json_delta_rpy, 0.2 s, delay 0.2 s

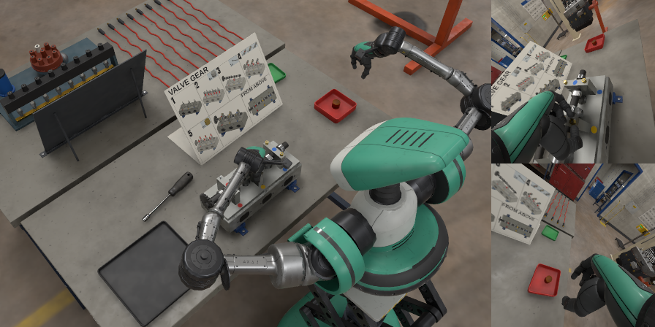R 472 -399 250, 0 0 -100, 97 -25 0, 23, tips 15 21 125, 15 73 125, 6 44 74, -10 40 66, -21 39 59. L 425 94 153, -1 0 -100, -69 72 1, 8, tips 17 -30 106, 18 -63 108, 7 -43 74, -10 -40 65, -22 -39 59. Base. Camera -263 698 1404, 47 -38 -80, -65 -76 -2

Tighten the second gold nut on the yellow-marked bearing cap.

{"left": {"position": {"x": -1.0, "y": 0.5, "z": -0.7}, "rotation": {"roll": -0.1, "pitch": 0.0, "yaw": 23.4}}}
